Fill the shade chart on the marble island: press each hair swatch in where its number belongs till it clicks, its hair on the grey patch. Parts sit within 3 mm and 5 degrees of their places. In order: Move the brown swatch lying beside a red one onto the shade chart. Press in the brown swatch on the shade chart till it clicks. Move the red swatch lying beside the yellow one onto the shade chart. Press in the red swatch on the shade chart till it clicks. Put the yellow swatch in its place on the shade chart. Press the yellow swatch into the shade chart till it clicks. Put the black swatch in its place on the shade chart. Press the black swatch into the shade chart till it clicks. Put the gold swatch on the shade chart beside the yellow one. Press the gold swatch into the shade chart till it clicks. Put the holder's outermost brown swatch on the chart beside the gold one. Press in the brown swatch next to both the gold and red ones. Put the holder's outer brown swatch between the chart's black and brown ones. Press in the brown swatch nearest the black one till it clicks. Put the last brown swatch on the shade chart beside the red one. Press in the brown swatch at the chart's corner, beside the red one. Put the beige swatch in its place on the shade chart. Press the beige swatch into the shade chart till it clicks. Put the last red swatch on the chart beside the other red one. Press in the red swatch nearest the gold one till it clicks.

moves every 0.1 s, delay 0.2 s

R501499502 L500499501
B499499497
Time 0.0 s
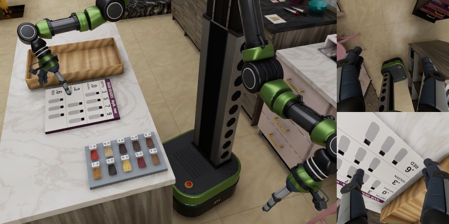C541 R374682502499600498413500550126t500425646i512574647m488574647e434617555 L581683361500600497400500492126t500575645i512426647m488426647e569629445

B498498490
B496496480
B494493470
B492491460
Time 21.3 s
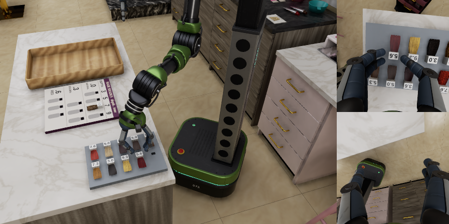C541 R427682688498600500490500600126t500425646i512574647m488574647e504617670 L467692423514595473405505470032t500525645i512476646m488476647e514643521

L501515500
L501519500
L501516500
L501510500
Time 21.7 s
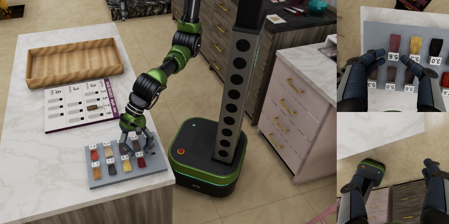C541 R427682688498600500490500600126t500425646i512574647m488574647e504617670 L467695423514595473405505470032t500525645i512476646m488476647e514643521

hold
hold
Lt500496500i500503500m500505500
Lt500495500i500504500
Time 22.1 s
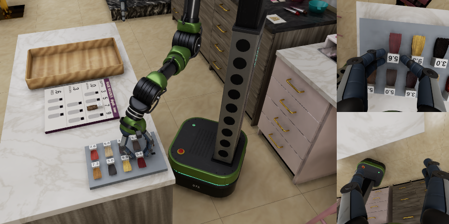C541 R427682688498600500490500600126t500425646i512574647m488574647e504617670 L467698423514595473405505470032t500525645i512476646m488476647e514643521

Li500504500m500505500
Lt500496500i500504500m500505500
Lt500499500i500501500m500502500
Lt500494498i500503499m500505498
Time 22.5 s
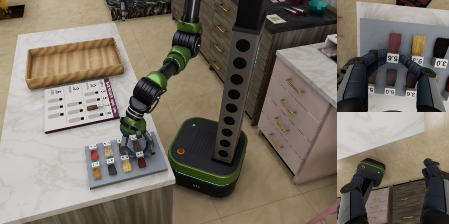C541 R427682688498600500490500600126t500425646i512574647m488574647e504617670 L468698423514595473405505470025t500521645i512479646m488478647e514643521

Lt500490496i500507498m500509497
Lt500488495i500509497m500510497
L501500501i500509497
L501495501i500510497m500510497
L501489501t500490497
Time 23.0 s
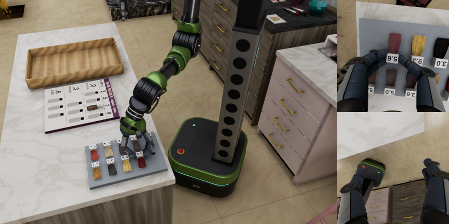C541 R427682688498600500490500600126t500425646i512574647m488574647e504617670 L467699423514595473405505470021t500518644i512480646m488480646e514643521

L501480500t500492498i500508498m500508498
L502476500t500494498i500506498m500507498
L502480500
Lt500493498
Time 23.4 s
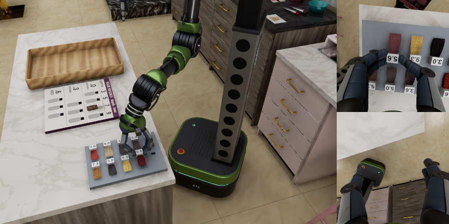C541 R427682688498600500490500600126t500425646i512574647m488574647e504617670 L467695423514595473405505470021t500519645i512481646m488481646e514643521

hold
hold
L496490504500501500500
L491481508500503500500
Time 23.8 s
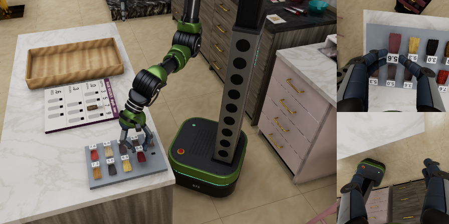C541 R427682688498600500490500600126t500425646i512574647m488574647e504617670 L468691423514595473405505470021t500519645i512481646m488481646e514643521

L482477515500508501500
L475480522500514501500
L469486527500519502500
L466490529500521504500
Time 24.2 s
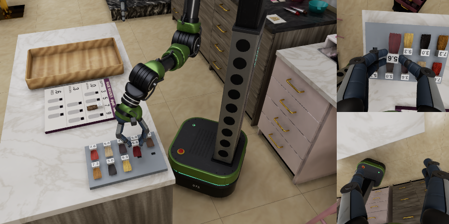C541 R427682688498600500490500600126t500425646i512574647m488574647e504617670 L463685426512595472403505476021t500519645i512481646m488481646e513643521

L465494529501522505500i500507498
L465496530501522505500i500506498m500506499
L465498530501522505500t500491497i500507498m500507498
L465499530501522505500t500493498i500506498m500506498
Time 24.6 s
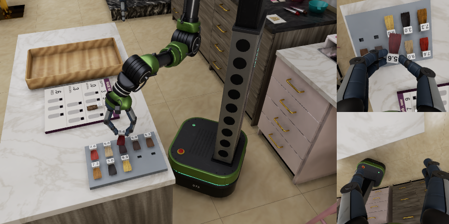C541 R427682688498600500490500600126t500425646i512574647m488574647e504617670 L450682436501596470400501501021t500519645i512481646m488481646e513643524

L464499530501522504500m500506498
L463499530500522503500
L462499530500522502500
L462500532500522501500
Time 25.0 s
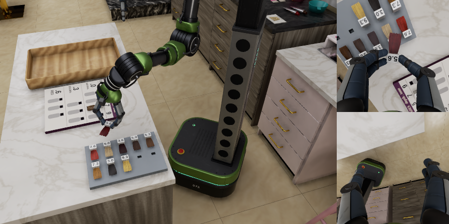C541 R427682688498600500490500600126t500425646i512574647m488574647e505617670 L437682447488595473404496528021t500519645i512481646m488481646e512643525

L461499532499522500500
L460499533498522499500
L459499533498522498500
L459499534497521497500
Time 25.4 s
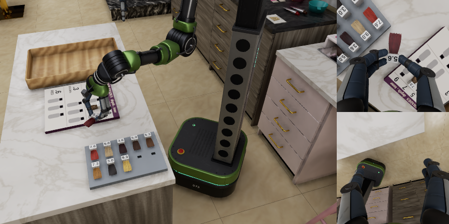C541 R427682688498600500490500600126t500425646i512574647m488574647e505617670 L423682458481595476415496553021t500519645i512481646m488481646e508643524

L459498534497521497500
L459498534497521497500
L459499533497522497500
L459499533497522498500
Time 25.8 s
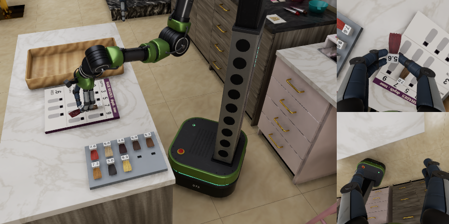C541 R427682688498600500490500600126t500425646i512574647m488574647e505617670 L408682470478595477432502573021t500519645i512481646m488481646e501641522

L459500533498522498500
L460502532499521499500
L462505531499518499500
L466508529500513500500
